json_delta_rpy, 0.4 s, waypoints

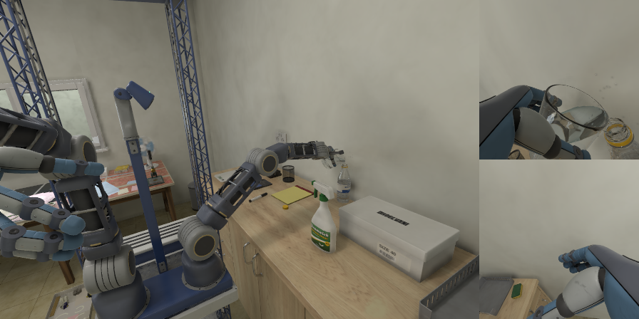R 627 -40 1456, 1 89 -45, 96 -13 -23, 81, tips 13 -10 103, 18 89 104, 3 90 105, -11 90 102. L 63 932 1145, -5 60 -80, 67 -57 -47, 70, tips 12 2 105, 17 -81 106, 3 -79 106, -11 -78 102. Camera 882 20 1540, -87 39 -30, 43 90 -9

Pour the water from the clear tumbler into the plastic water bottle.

{"right": {"position": {"x": 0.0, "y": -0.1, "z": 0.0}}, "left": {"position": {"x": -0.1, "y": -0.6, "z": 2.1}, "rotation": {"roll": -1.1, "pitch": 1.7, "yaw": 0.0}, "grip": 0.67, "thumb": {"thumb_x": 1.3, "thumb_y": -38.1, "thumb_z": -1.9}, "index": {"index_x": 0.1, "index_y": 17.9, "index_z": 1.5}, "middle": {"middle_x": 0.4, "middle_y": 11.0, "middle_z": -0.5}, "ring": {"ring_x": 0.5, "ring_y": 7.4, "ring_z": 0.2}}}
